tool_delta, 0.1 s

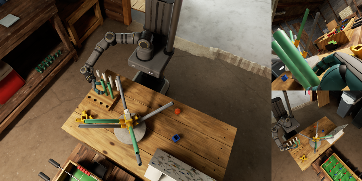R -259 1068 634, 95 17 -24, -25 0 -97, 35, tips 8 16 105, 18 63 106, 4 64 106. Base. Camera 1918, -3 87 50, 100 3 0

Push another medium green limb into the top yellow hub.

R500500500500500500476t502516500i501490500m499491501 B500500500
